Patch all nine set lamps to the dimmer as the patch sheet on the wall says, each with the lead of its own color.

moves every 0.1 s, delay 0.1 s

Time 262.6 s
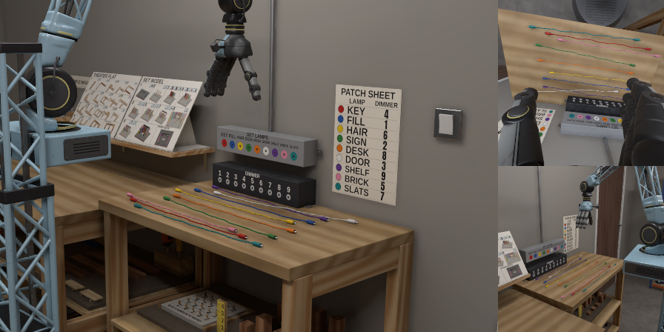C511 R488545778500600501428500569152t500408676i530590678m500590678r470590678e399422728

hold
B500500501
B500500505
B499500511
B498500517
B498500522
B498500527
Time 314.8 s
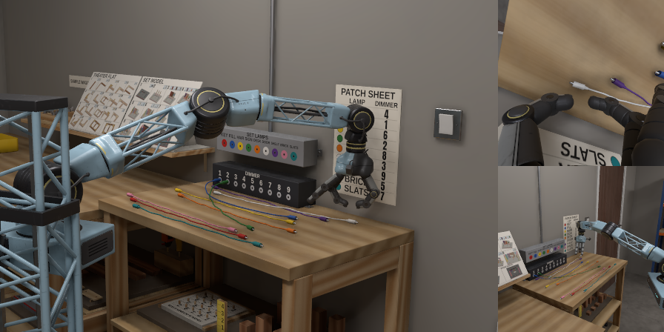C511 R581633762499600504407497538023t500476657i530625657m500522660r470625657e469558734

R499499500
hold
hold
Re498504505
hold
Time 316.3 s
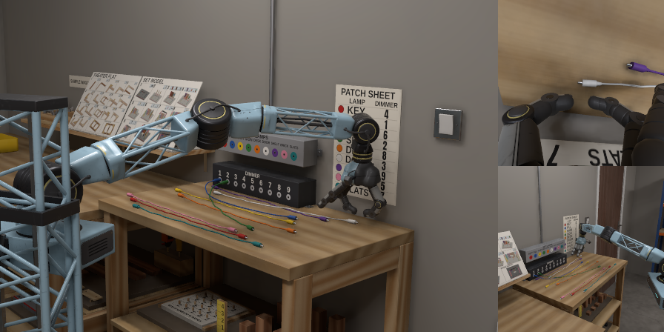C511 R588638763504599514424494565023t500476657i530625657m500522660r470625657e471566736

R501514500
R500512500
R498508498
R495505495
R491501492
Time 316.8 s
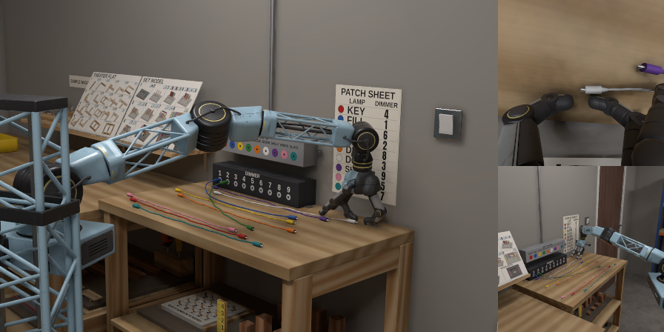C511 R588644762505599515425494566023t500476657i530625657m500522660r470625657e471567737

R488501490t500500501
R487501488
R487501487e487489510
R487501486t500499502e488490509
R486501487e488489508
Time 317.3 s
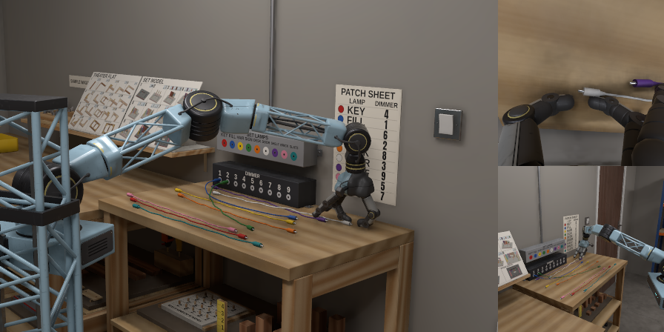C511 R582644756505599515425494566022t500477657i530625657m500522660r470625657e464560742

R487500486
R488499488
R492493493
R496484498t500499501
R497477501t500500499
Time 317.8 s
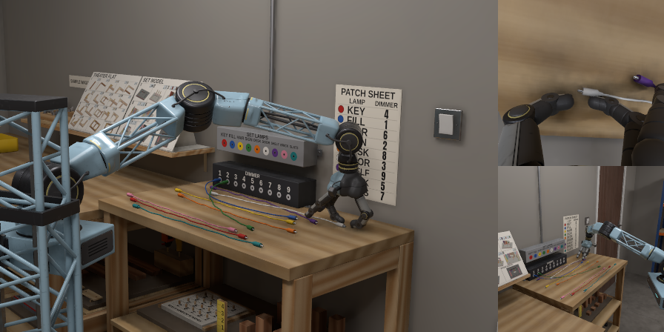C511 R576642751505599515425494566023t500476659i530625657m500522660r470625657e459554745

R495475501t500500499e494490501
R496484501
R498494501
hold
hold
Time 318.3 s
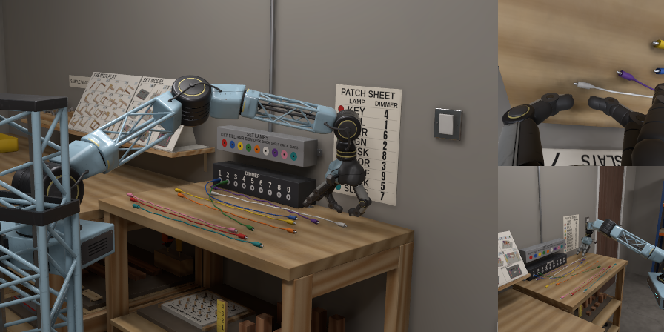C511 R575634751505599514425494566023t500476658i530625657m500522660r470625657e457550745

hold
hold
hold
hold
hold
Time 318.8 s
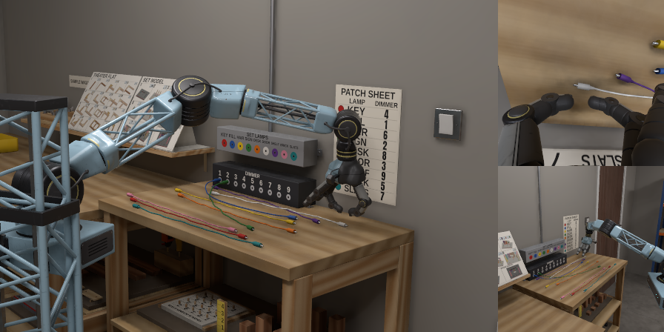C511 R575634751505599514425494566023t500476658i530625657m500522660r470625657e457550745

hold
hold
hold
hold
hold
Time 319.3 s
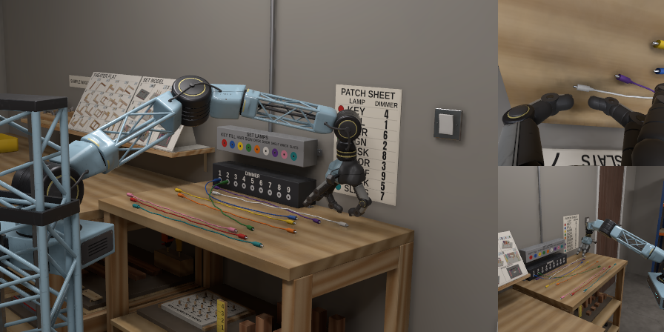C511 R575634751505599514425494566023t500476658i530625657m500522660r470625657e457550745

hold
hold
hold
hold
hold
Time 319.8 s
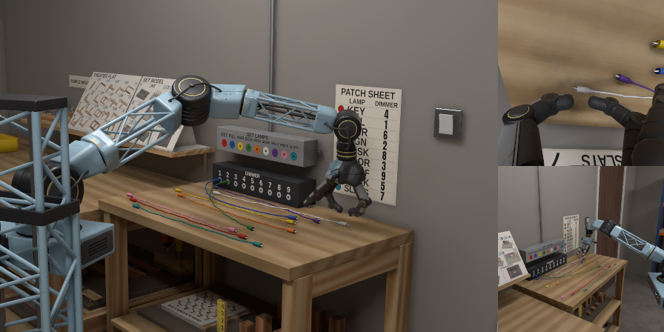C511 R575634751505599514425494566023t500476658i530625657m500522660r470625657e457550745

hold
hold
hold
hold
Re500504502
